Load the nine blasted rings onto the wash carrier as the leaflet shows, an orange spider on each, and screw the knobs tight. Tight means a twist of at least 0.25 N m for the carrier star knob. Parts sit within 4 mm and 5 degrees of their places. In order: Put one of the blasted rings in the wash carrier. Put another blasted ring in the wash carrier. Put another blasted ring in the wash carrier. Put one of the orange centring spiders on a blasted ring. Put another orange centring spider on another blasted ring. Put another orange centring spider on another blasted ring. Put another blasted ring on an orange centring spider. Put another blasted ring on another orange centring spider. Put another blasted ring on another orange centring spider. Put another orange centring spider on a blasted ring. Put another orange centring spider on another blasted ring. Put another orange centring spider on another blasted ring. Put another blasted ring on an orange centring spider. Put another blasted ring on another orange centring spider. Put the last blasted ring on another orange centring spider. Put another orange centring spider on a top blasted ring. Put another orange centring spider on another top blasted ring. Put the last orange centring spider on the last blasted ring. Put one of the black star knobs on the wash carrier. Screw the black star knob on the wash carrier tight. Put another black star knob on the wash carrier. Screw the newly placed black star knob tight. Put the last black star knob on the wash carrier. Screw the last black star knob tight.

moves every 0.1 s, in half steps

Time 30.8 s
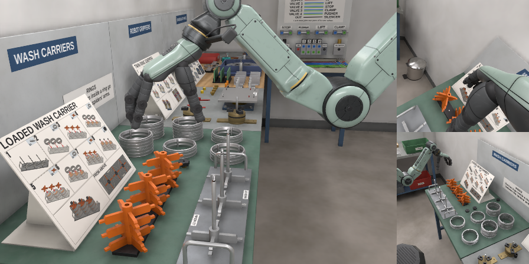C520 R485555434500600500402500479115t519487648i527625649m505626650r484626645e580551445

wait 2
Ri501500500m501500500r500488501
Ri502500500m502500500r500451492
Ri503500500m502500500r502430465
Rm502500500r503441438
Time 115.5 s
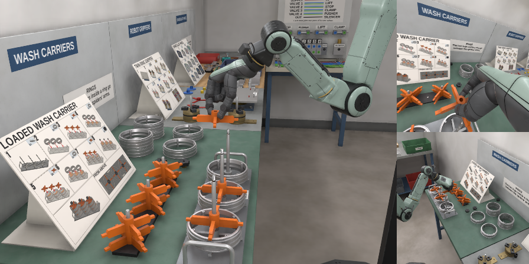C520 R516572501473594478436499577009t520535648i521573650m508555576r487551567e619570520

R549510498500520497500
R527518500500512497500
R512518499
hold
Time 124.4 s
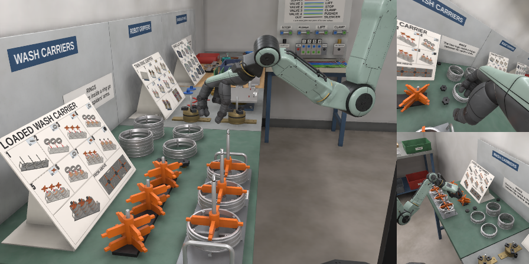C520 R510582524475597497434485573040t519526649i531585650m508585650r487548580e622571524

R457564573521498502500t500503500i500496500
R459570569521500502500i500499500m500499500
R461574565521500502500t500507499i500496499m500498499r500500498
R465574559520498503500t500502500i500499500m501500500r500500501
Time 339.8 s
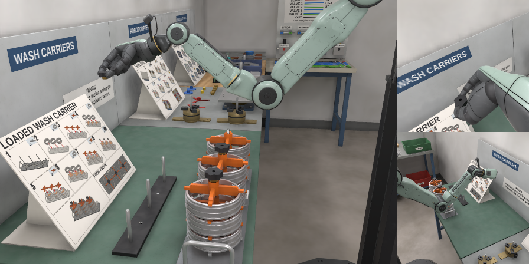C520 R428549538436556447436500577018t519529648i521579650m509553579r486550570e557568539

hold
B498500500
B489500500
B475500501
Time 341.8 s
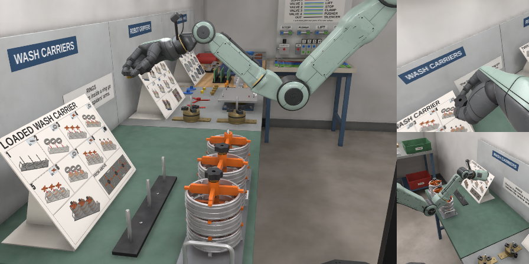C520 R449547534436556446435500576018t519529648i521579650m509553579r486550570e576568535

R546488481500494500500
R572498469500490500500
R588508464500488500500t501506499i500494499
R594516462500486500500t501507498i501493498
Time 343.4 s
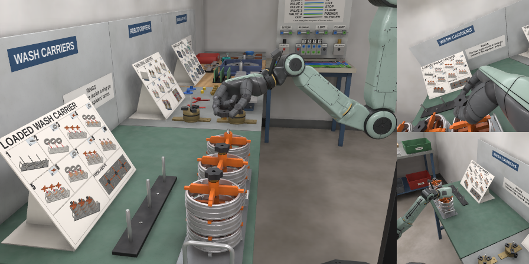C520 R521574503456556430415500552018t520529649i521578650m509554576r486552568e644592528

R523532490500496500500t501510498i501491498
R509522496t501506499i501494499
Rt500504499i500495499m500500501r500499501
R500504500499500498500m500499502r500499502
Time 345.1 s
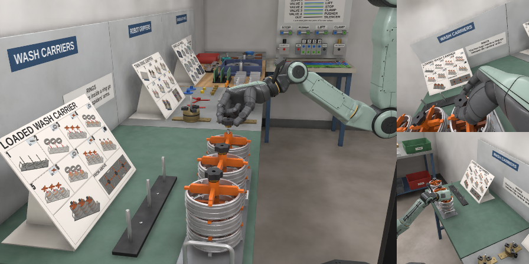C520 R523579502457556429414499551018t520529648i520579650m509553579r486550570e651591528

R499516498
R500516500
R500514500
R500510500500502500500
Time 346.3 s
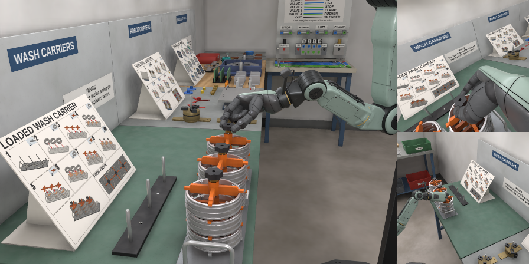C520 R524583502430555454444498583018t520529649i521578650m509554576r486552568e655590534

R501504494502538499500
R501502492502546499500
R501502492500552500500
R501502492500552500500
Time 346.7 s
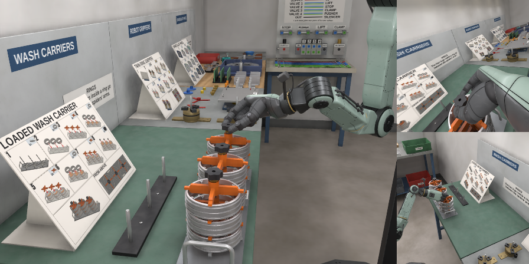C520 R524583501419555481476498597018t520529649i521578650m509554576r486552568e644592531

R498502491500550497500
R497500492500544497500
R498500497500526500500
hold
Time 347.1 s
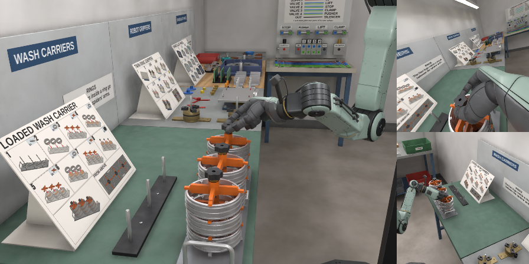C520 R524583501416555502501498600017t520530649i521578650m509554576r486552568e633591521

hold
Rt500508498i501492498
R498500501t500502500i500498500
Rt500499500i500501500
hold
R498500501i500501500
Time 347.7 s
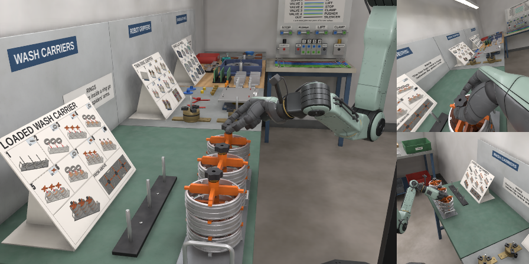C520 R524583501417555502501498600020t519528649i521580650m509554576r486552568e632591521

R498498501500496497500t500499500i500501500
R495498504502478489500t500497500i499503500
R493496508504456479500t500493500i499508500m500499504r500498504
R493494508504446475500t500491500i499512500m500498508r500499506
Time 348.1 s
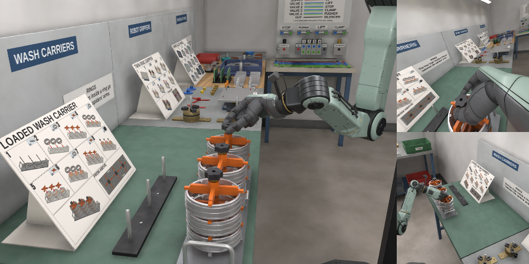C520 R523583501423562489484497599025t519525649i520583650m509554577r486551568e635591524

R493492508505446476500t500490500i500513500m499498509r500499506
R494492505510446477500t500490500i500512500m499500507r500499506
R494494502513444478500t500489500i500511500m499500505r500498505
R494496502514444479500t500493500m500500504r500498505
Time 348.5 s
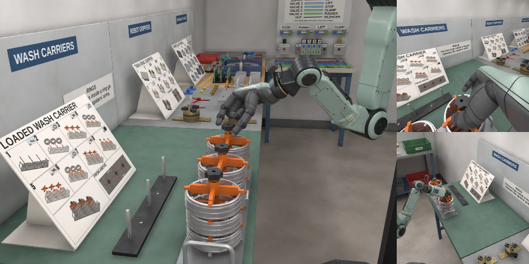C520 R523582501446577466445498584045t519512649i520599650m508552587r486549577e637592527

R494496502516446481500t500497500
R494494502518448484500
R493496500519446486500
R493498500522446486500
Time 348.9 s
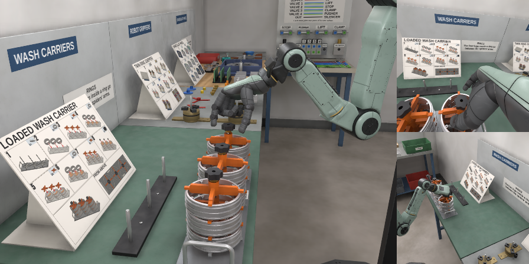C520 R522582501473587460416498554049t519509649i519603650m508552589r486548579e629591526

R493498498523446488500
R492498496524446492500
R491498494524446495500
R492498493525446496500
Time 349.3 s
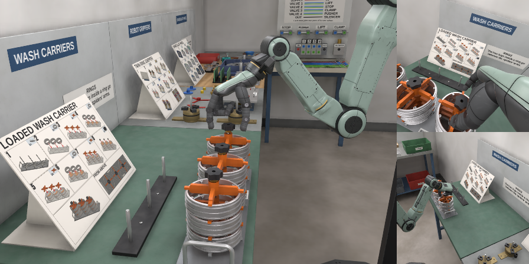C520 R522582501494595470401498515049t519509649i519603650m508552589r486548580e617589526

R492498493526448498500
R491498492526448501500
R493500490525446504500
R493500490525446506500
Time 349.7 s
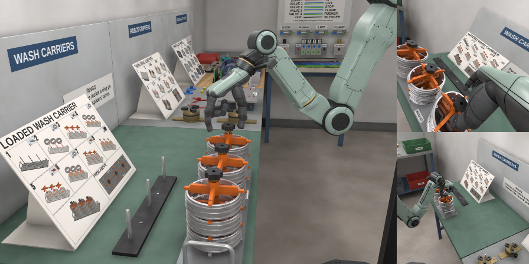C520 R520582500502599489404499473049t519509649i519603650m508552589r486548580e608586525

R494500492522450509500
R492500493514470505500
R488500491
R484500479
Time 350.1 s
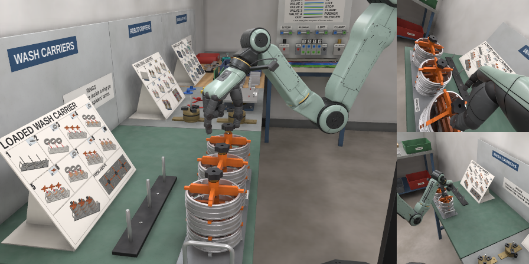C520 R518582498500600501413500451049t519509649i519603650m508552589r486548580e603584524

R482500469
R482500469498500501500
R481500472t503509501
R474500479t501514501
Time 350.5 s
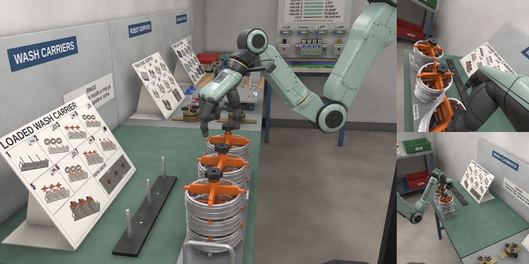C520 R515582493500600500413500451061t522498648i519603650m508552589r486548580e601583522

R470500490t498517501
R467500502t494519500
R468502514t490517500
R476500525t488511499
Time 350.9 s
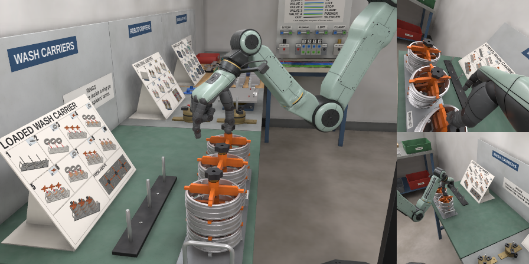C520 R510582491500600500412500452042t529516649i519603650m508552589r486548580e597582521

R487500530t486503499
R496502521t489496499
R502502509t492491500
Rt496489500
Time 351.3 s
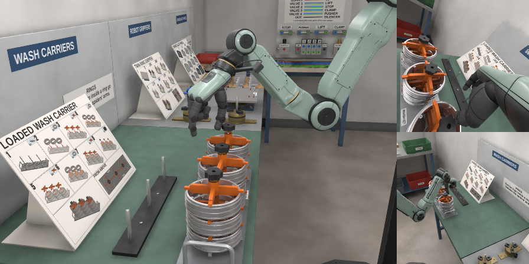C520 R508582495500600500413500451038t514521647i519603650m508552589r486548580e596581523

Rt499488501
Rt502488501
R507500510t503488500
R514500519t505489500
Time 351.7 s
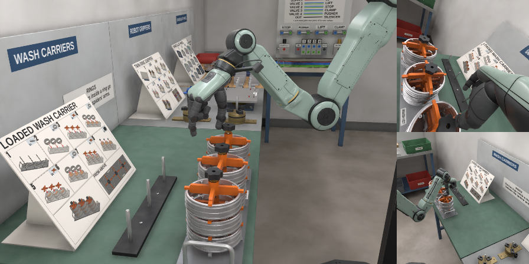C520 R508582496500600500413500451044t511514648i519603650m508552589r486548580e596581523

R520500520t506489500
R525500514t508490500
R527502502t510492500
R527502492t511495500
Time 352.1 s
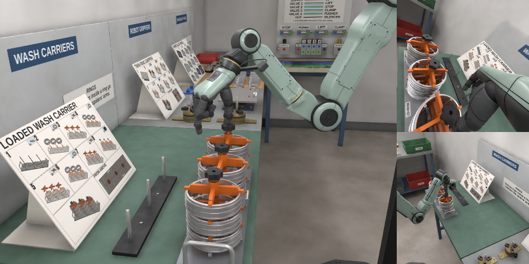C520 R512583499499600500413499451054t514504648i519603650m508552589r486548580e600583524

R522500483t511499501
R518500477t510502501
R507500472t509505501
R497500472t506508501
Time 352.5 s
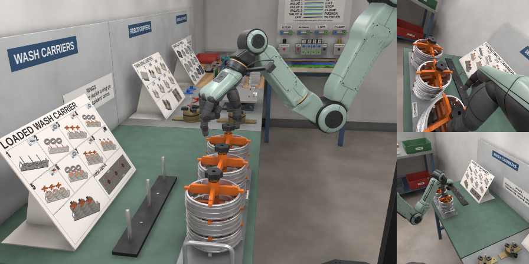C520 R516583495500600500413500451060t523499648i519603650m508552589r486548580e602584523

R486500475t503511501
R480500483t500513501
R474500492t497514500
R473500500t495513500
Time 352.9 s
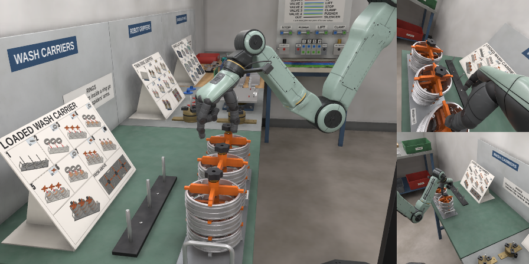C520 R513583491500600500413500451052t530506649i519603650m508552589r486548580e599583521

R473500510t492510500
R476500521t490506500
R487502530t488501500
R497502532t485496500
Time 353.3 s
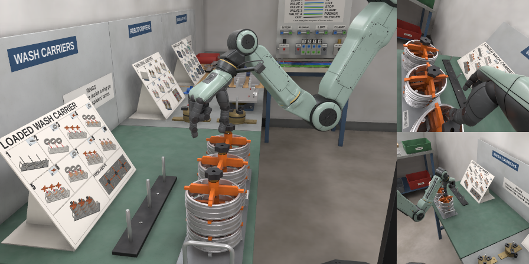C520 R508582493500600500412500452036t527523648i519603650m508552589r486548580e596581522

R509502528t486489500
R518502524t490485500
R525502516t496483499
R528502507t500485499
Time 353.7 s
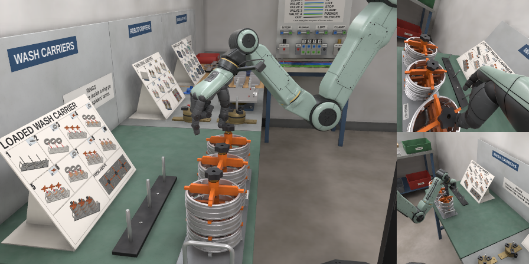C520 R511583499500600500413500451044t511514648i519603650m508552589r486548580e599582524

R526502495t503489500
R523500488t505493500
R517500480t507497501
R508502474t509500501
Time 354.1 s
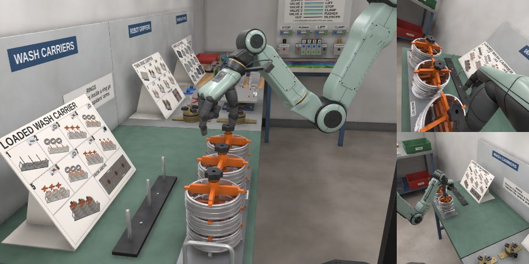C520 R515583497500600500413500451057t510501647i519603650m508552589r486548580e602584524

R497500472t512503501
R487500472t511507501
R478502477t508511501
R469502486t501514501
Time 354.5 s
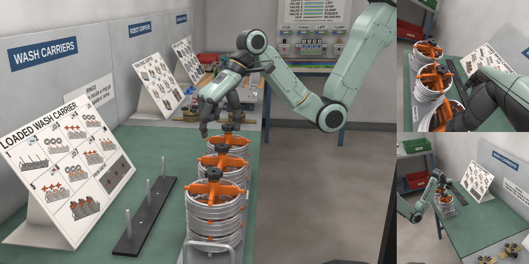C520 R515583492500600500413500451060t526498648i519603650m508552589r486548580e601583522

R469500498t496515500
R470500510t494515500
R477500522t492511500
R483500530t491506500
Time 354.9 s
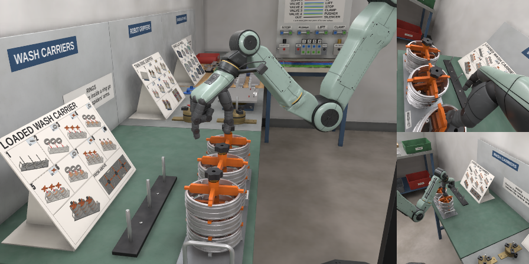C520 R509583492500600500412500452042t532516648i519603650m508552589r486548580e597582522

R494500532t489499501
R506502531t487492500
Rt488487500
R509504508t492482500
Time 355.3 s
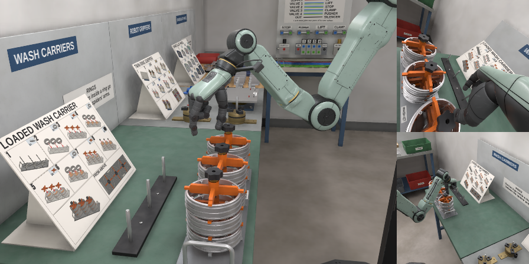C520 R508583497500600500412500452036t517522648i519603650m508552589r486548580e597582524

Rt498482500
Rt502484500
Rt504487500
R511500504t507490500
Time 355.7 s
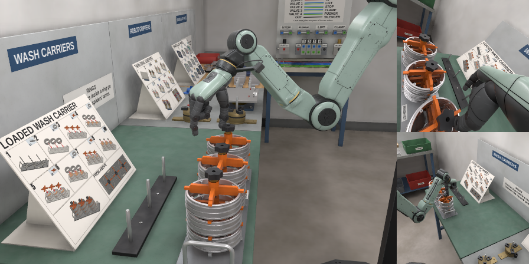C520 R509583498500600500413500451051t512507648i519603650m508552589r486548580e597582524

R523500508t508493500
R528500504t510496501
R526500495t509499501
R521500484t507502501
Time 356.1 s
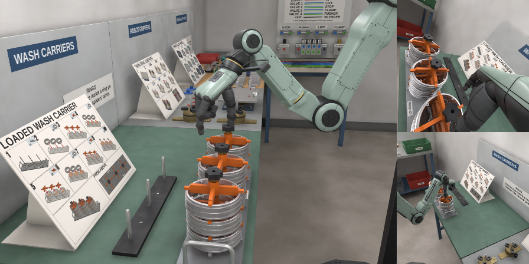C520 R513583499499600500413499451058t517500648i519603650m508552589r486548580e601583524

R516500478t505505501
R507500472t505508501
R498500471t505510501
R488500474t504513501
